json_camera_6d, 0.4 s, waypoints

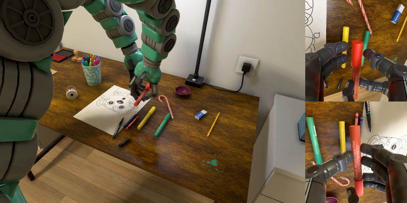R -42 -18 784, -25 71 66, -90 -43 12, 8, tips 0 -12 143, 12 13 146, -12 13 145. L -22 -61 841, 38 81 44, 85 -12 -52, 23, tips 0 20 146, 12 -20 147, -12 -20 147. Camera 598, 2 -79 -61
{"right": {"position": [-0.042, -0.018, 0.784], "rotation": [-0.365, 0.557, -0.746, -0.896, -0.427, 0.120], "gripper": 0.008, "thumb": [0.000, -0.012, 0.143], "index": [0.012, 0.013, 0.146], "middle": [-0.012, 0.013, 0.145]}, "left": {"position": [-0.022, -0.061, 0.841], "rotation": [0.367, -0.568, 0.737, 0.848, -0.122, -0.516], "gripper": 0.023, "thumb": [0.000, 0.020, 0.146], "index": [0.012, -0.020, 0.147], "middle": [-0.012, -0.020, 0.147]}}

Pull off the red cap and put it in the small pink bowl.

{"right": {"position": [-0.044, -0.016, 0.782], "rotation": [-0.366, 0.557, -0.746, -0.896, -0.427, 0.120], "gripper": 0.000, "thumb": [0.000, 0.015, 0.127], "index": [0.012, -0.011, 0.134], "middle": [-0.012, -0.010, 0.134]}, "left": {"position": [-0.019, -0.065, 0.846], "rotation": [0.367, -0.567, 0.737, 0.848, -0.122, -0.516], "gripper": 0.009, "thumb": [0.000, 0.014, 0.145], "index": [0.012, -0.012, 0.147], "middle": [-0.012, -0.012, 0.147]}}
